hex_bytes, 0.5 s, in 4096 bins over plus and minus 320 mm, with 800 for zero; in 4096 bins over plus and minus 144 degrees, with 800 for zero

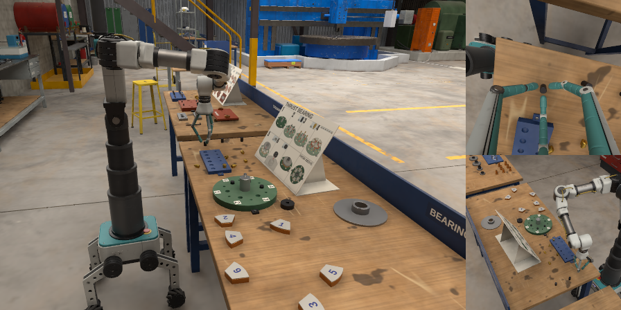R -134 585 1671, 0 100 0, 100 0 -6, 27, tips 0 -20 199, 17 10 199, -17 10 199. Base. Camera 1434, 1 37 93, 100 -1 0

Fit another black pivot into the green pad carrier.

800800800800800800ECB80081A8007E57EF8008227E7800800800800
